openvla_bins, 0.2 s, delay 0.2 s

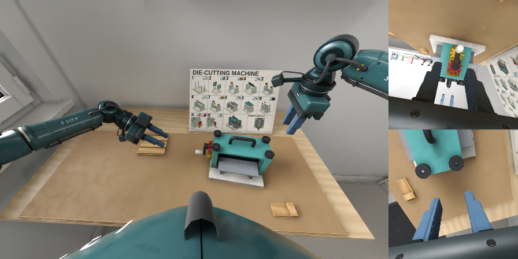R 295 -12 451, -1 71 70, 18 -69 70, 34. L -118 39 550, 84 47 27, 18 -71 68, 34. Base. Camera 540, 0 -71 -71

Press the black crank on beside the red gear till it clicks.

129 128 127 128 128 128 80 127 128 128 128 128 128 78 128 128 128
